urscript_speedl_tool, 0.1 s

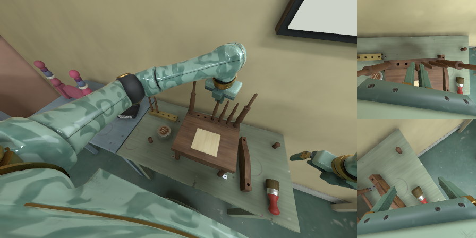R 490 457 125, 23 94 25, 73 1 -68, 110. L 172 343 374, 22 93 31, 81 1 -59, 11. Base. Head 21 52. Camera 649, 0 79 62, 100 0 0

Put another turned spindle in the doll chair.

speedl(in_tool([0.000, 0.000, 0.000, 0.00, 0.00, 0.00]), a=5) # right
rq_move(0) # right
speedl(in_tool([-0.010, 0.006, 0.024, 0.00, 0.00, 0.00]), a=5) # left
rq_move(255) # left
set_base([0.000, 0.000, 0.00])
set_head([0.00, 0.00])
